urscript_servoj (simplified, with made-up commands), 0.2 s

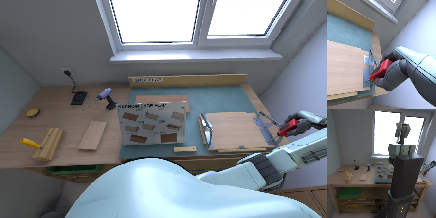R joints 91 55 61 25 -88 -38, 168 -753 226, 0 1 -100, 68 -73 0, 35, tips 19 29 148, 30 83 149, 8 83 149, -13 51 67. Torso joints 686. Base. Head -20 52. Camera 100 -24 799, 57 -21 -79, -34 -94 0
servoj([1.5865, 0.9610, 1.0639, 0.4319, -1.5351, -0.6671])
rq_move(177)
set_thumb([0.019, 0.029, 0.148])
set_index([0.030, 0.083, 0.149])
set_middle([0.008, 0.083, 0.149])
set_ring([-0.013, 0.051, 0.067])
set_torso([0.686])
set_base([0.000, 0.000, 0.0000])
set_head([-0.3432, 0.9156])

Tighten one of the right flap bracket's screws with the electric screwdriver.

servoj([1.5860, 0.9561, 1.0536, 0.4316, -1.5266, -0.6697])
rq_move(209)
set_thumb([0.023, 0.065, 0.135])
set_index([0.028, 0.064, 0.144])
set_middle([0.007, 0.064, 0.141])
set_ring([-0.013, 0.051, 0.068])
set_base([0.000, 0.000, -0.0004])
set_head([-0.3445, 0.9158])
